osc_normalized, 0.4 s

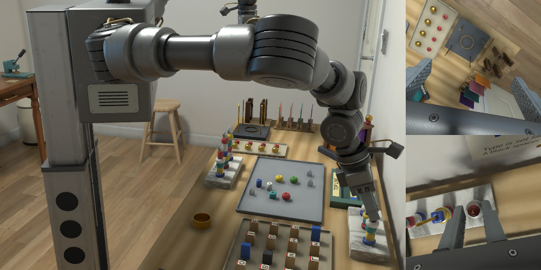R 614 -382 107, 39 -14 -91, -34 -94 0, 24. L 447 380 334, 0 0 -100, 0 100 0, 110. Camera 200 -1146 592, 6 93 -36, 100 -6 0

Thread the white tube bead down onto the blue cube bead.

[-0.010, 0.007, 0.161, 0.000, 0.000, 0.000, 0.57, 0.000, 0.000, 0.000, 0.000, 0.000, 0.000, -1.00]
